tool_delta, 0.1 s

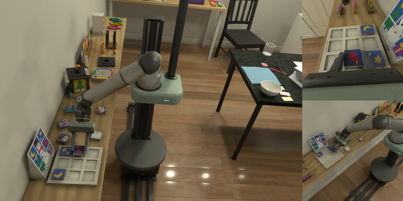R -235 915 752, 2 57 -82, -100 0 -2, 46. Base. Camera 1799, 6 63 78, 100 -10 0

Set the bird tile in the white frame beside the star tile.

R494500504500500500489 B500500500
